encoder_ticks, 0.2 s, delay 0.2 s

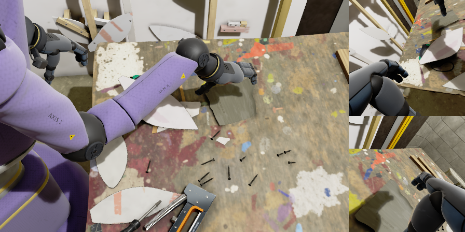R joints 26 6 5 84 -13 -62 31, 593 -361 81, 0 0 -100, 84 -54 0, 83, tips 16 -31 90, 26 113 92, 7 113 92. L joints 28 0 -73 109 -17 -103 68, 342 -62 154, -13 0 -99, -99 0 13, 83, tips 17 11 104, 26 -92 107, 7 -92 107. Torso joints 163. Camera 58 -660 881, 41 36 -84, 65 -76 -1
2349,2121,2101,3002,1902,1343,2403,83,16,-31,90,26,113,92,7,113,92,2370,2044,1216,3286,1855,871,2825,83,17,11,104,26,-92,107,7,-92,107,163

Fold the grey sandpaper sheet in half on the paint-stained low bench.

2420,2189,2010,2782,1889,1486,2556,83,17,-26,94,26,106,97,7,106,97,2369,2044,1216,3285,1855,872,2825,83,17,11,104,26,-92,107,7,-92,107,164
